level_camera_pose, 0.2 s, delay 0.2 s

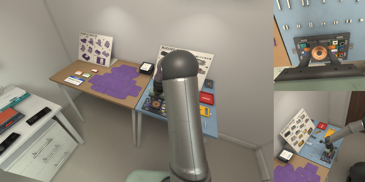R 139 646 526, 1 100 -1, 92 -1 -40, 59. Base. Camera 690, 0 70 71, 100 0 0
R535662382501600499592499460059 B500500500

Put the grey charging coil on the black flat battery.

R534664381501600499593499462051
